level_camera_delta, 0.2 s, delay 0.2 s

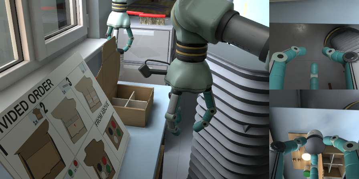R -63 304 1090, -5 100 1, 76 4 -64, 42, tips 0 -27 146, 26 16 146, -26 15 146. L 113 308 513, 0 100 0, -32 0 95, 40, tips 0 28 147, 24 -14 147, -24 -14 147. Base. Camera 1199, 1 41 91, 100 -2 0

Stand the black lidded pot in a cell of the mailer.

R588496432499528502485t500509497i490494496m511493496 L500500500500500500501t500500500i500500500m500500500 B500500500
